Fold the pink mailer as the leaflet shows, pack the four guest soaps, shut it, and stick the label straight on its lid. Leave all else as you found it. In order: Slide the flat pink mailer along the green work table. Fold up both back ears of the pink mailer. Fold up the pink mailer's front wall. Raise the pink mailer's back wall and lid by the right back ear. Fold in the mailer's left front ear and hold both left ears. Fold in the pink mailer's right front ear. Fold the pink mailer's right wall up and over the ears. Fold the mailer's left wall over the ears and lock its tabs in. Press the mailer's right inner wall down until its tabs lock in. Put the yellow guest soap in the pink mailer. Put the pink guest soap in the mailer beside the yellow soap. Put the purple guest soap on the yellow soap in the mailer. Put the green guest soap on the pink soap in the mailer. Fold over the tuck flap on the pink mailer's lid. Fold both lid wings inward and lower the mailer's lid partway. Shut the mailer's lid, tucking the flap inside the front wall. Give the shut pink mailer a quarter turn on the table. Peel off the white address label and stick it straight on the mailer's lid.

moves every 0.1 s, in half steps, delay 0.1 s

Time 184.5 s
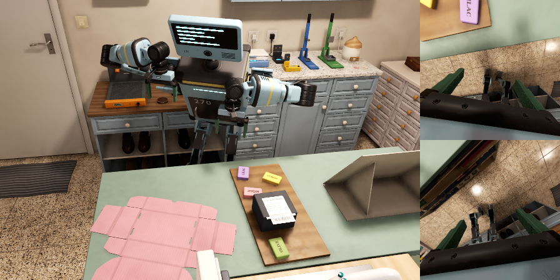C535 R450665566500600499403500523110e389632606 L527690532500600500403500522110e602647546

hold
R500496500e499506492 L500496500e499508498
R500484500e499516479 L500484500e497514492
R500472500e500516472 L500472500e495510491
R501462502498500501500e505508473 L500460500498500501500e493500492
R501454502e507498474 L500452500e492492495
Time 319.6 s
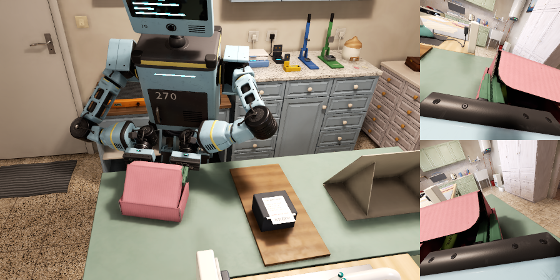C535 R431692462483520403402505518003e368690538 L479692455492519402400495508002e550647489

hold
hold
hold
L500498506500500500508
L508492540
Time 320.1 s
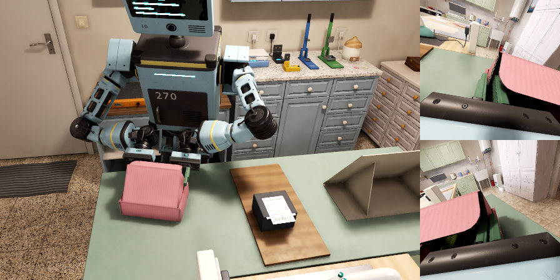C535 R431692462483520403402505518003e367690538 L480692455492519402400494507020e550647489

L520484565502502499504e508502504
L543478535508510493500e550466509
L560474491513522484507e599424521
L555472469521532475500e618404538
L537470467527538469506e615414554
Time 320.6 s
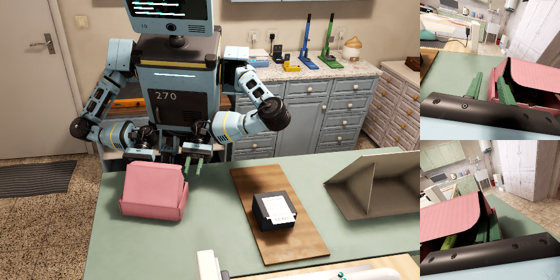C535 R431692462483520403402505518003e367690538 L490687461483528406402502518033e561640491

L516468475529540468500
L505472483529542468507e560424548
L498474488529542468500e538434539
L495476491529542468506e522434530
L492478495528540471500e494424519
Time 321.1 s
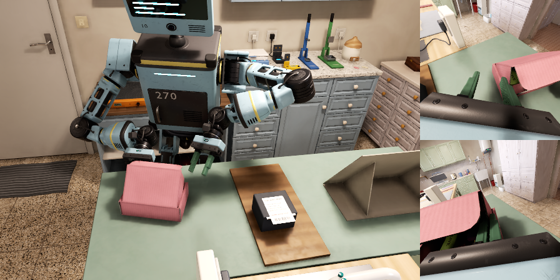C535 R431692462483520403402505518003e367690538 L493679456464560428420520556051e583618504

L489478500525534474500
Re500498500 L487480505523532475507e464426507
L483480506523532475500e468450501
L482480509523532475507e472486489
L478480515526536471500e465494481
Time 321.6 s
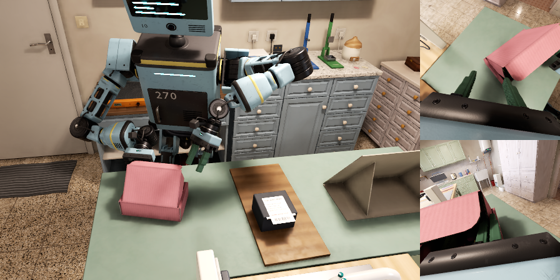C535 R431692462483520403402505518003e367689538 L490673456463582456448521583065e577599507

L473480519529540468506
L466482517529542468500
L459492517529542468506
L443510512529540468500
L422528509528538471506
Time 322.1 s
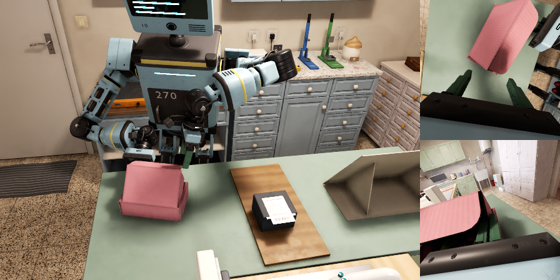C535 R431692462483520403402505518002e367689539 L480668460480598492486506599078e562598500

L412540505526536471500e356534461
L417540501523534475500e356542474
L448526502513522484500
L483508500
R500500500500500500500
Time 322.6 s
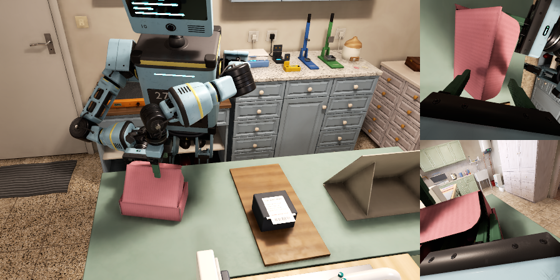C535 R431692462484519403402506518002e367690538 L461677461502599514513486598084e527607490

hold
L500502500500500500500
hold
L500502500
L498516501
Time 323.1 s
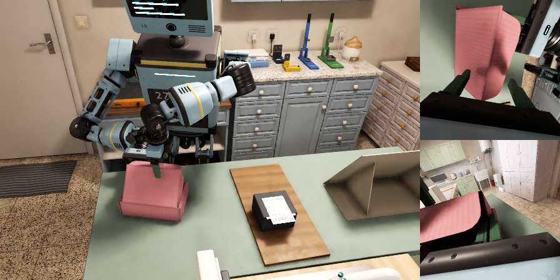C535 R431692462483520403402505518002e367689538 L462677461502599514513486598084e527607490

L494532502500498500493
L494532500504498499500
L495522493506498500493
L498512494504500501495
hold
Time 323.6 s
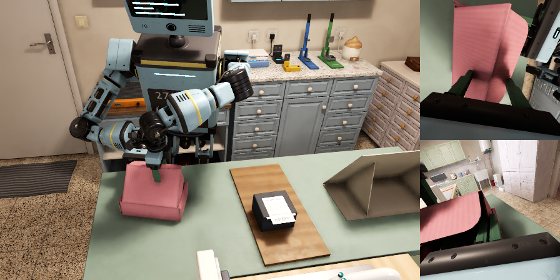C535 R431692462483519403402505518002e367690538 L461683460502599516512483598072e525612489

L500506500502500499500
hold
hold
hold
R500500500499500498512
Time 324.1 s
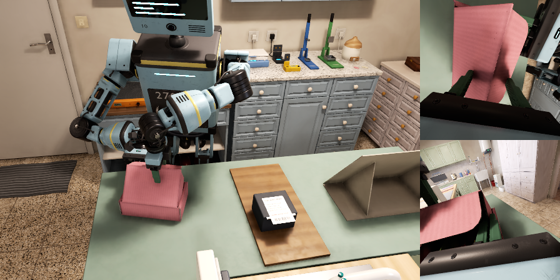C535 R431692462483519403402505518002e367690538 L461683460502599517512483598072e525612489

hold
hold
hold
R502496518500500500508
R505488556
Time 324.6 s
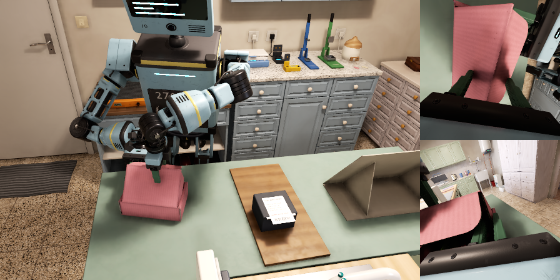C535 R431692462483519403402506518021e367690539 L461683460502599517512483598072e525612489

R499486566
R487492541
R480496514 L501506502494500500495
R475496503e475486507 L501514504479500501500e515476505
R475494501 L501520504469500503493e520468508
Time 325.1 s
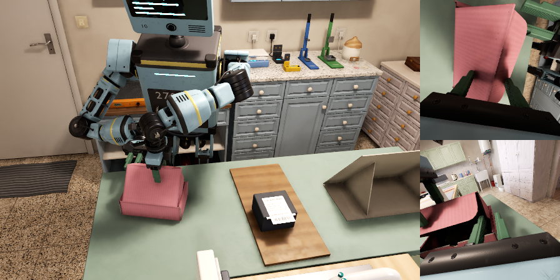C535 R428690473484519403402506518023e364691544 L461684460502599512512487598067e525612489

R475494501 L501522504465500504495e519466510
R476494498 L501522504465500504494e510466511
R475492496 L501520502465500504500e505464513
R475492494 L501520502465500504493e494468513
R477492496 L501520502465500504495e491474512
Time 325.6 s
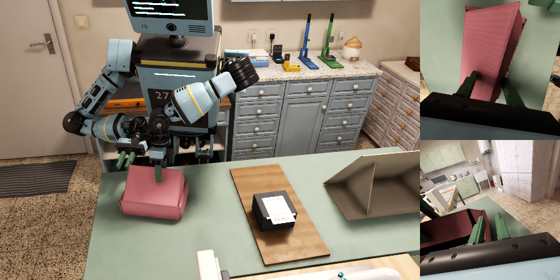C535 R421688473484519403402506518023e357687546 L461689461498598479512521597054e528602492

R482494496 L501522502467500504500e493490505
R491498499 L502530506467500504500e494510496
L501530508e502526489
L501526508510500498500e510534486
L502524512528500496513
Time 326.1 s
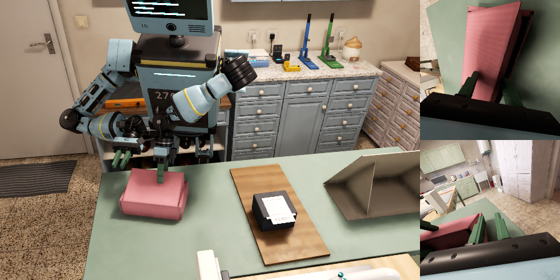C535 R418687473484519403402506518023e354685547 L461696463495590456511544589051e527602493

L501520515535500496500
L502520516535500496524
L502518516537500495500
L502512512537500495500
L502510510537500495500
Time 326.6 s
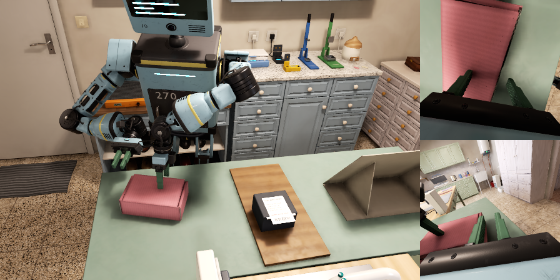C535 R418687472483519403402506518023e354685547 L462700467499599485512515598076e529610489

L500506506531500497500
L499504504521500499500
L501506502515500499500
hold
R504506494513500500496 L497496492503500503493
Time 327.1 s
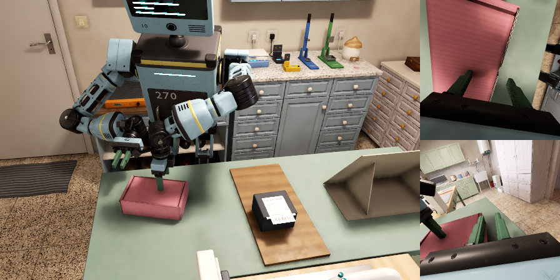C535 R418687473483519403402506518023e354685547 L462700467500600503512497599076e529617488

R517518487537498495500 L493470470503500514500e515492501
R529520487553496493496 L490440450503500520493
R531518497557496494500 L490428444500500523500
R529516509560496495497e536486448 L491430446500500523493
R527510516561496492500e536482448 L490430444498500524500
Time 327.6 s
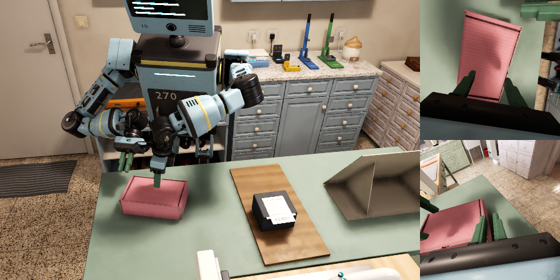C535 R424691471487556418402503518012e360684539 L460688457485599504513498599057e534615488

R526506518561496492497e540482451 L490444455499498520493
R526508518561494492500e530468448 L496474478
R526506518559494493500e518446444 L499496496501500502493
R524504519559496493500e512436446
R525502521559496493497e514434452 L500500500498500501493
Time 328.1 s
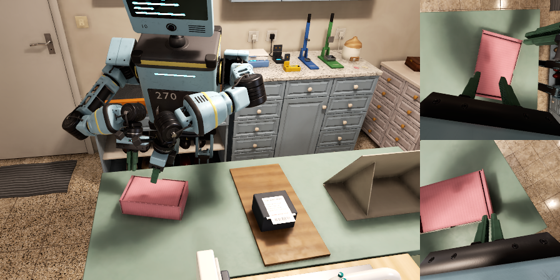C535 R431693475495592461401501514007e368675524 L458679450474597504512500599042e537615488

R525502523562496494500e516436458 L500500500
R520498518549498495500e516448469 L500500500500500500493
R510498509524498495500e508474486
L500502500500500500493
hold
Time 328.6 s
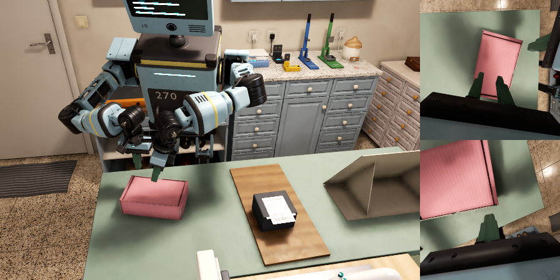C535 R436693479500600500401500511000e372661515 L458678449474597503512500599022e537615488

L501500502500500500493
hold
L500500500500500500495
hold
L500500500500500500497
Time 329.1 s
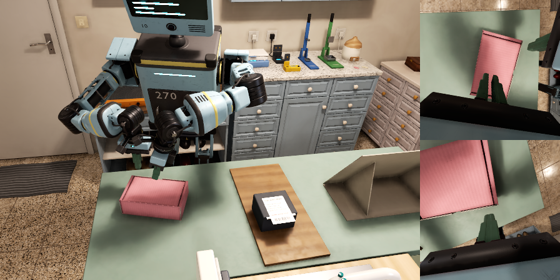C535 R436693479501600500401501511000e371661515 L458678450474597503512500599008e537615488

hold
R499502498 L500500500500500500497
hold
hold
hold
R505530507e494496500 L509510488504474494500
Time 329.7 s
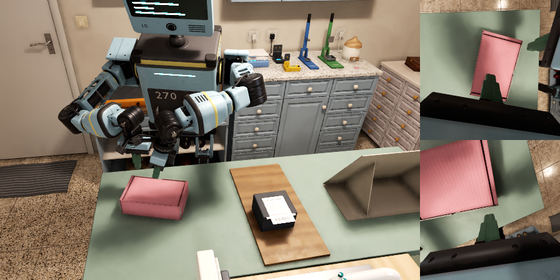C535 R436693479500600500401501511000e371661515 L458678450474597503512500599000e537615488

R510560509e488492502 L517520477507450491500
R506574504e491498503 L518524474507440491500
R501568497500500500500e496510506 L518520474505440492500
R500544500 L521522475505440492500
L521520475507440491500e483498500
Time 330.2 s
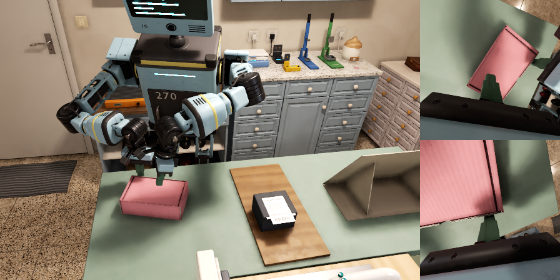C535 R437707480500600500401500511000e370661516 L462683444480598498470496595000e535614488

L521520475507442491500e477498500
L521524477507442491500e477500500
L520524478507440491500e476508498
L519522476507440489500e476514498
L521522477507440489500e474514499
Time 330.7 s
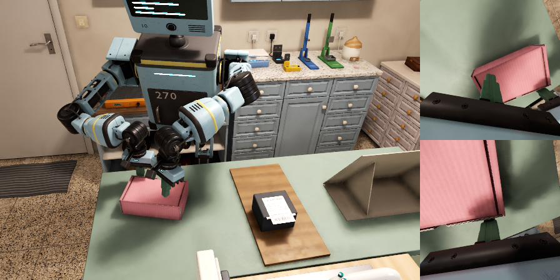C535 R437709480500600500401500511000e370662516 L467688438489599496427494568000e530615488

L522524479507442491500e473518497
L518528479505446492500e478526499
R500502500 L513544484504454492500e483544495
L508568493502472495500e490552497
R497500497 L506586504e495550498
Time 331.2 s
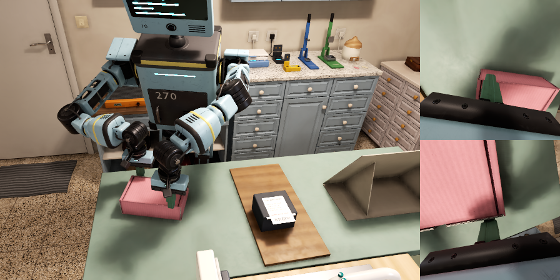C535 R437709480500600500401500511000e370662516 L473697432500600500401500516000e523622487

R484502480 L517562524500500500500
R471498462 L529518538
R466498455 L538498546
R466500453 L536500551e566480501
R470502447 L528500554
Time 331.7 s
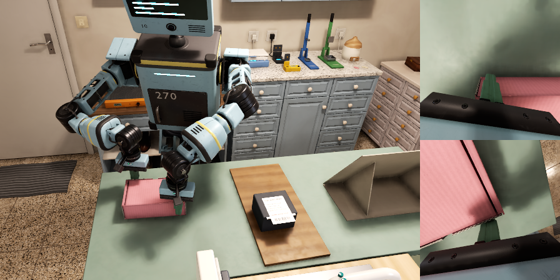C535 R433709475500600500401500511000e368661517 L478709438500600500401500512000e532624487

R476502445 L523498556
R486498443 L516498556
R491500441 L511500558
R501500440 L501500561
R506500440 L494498560e507478506
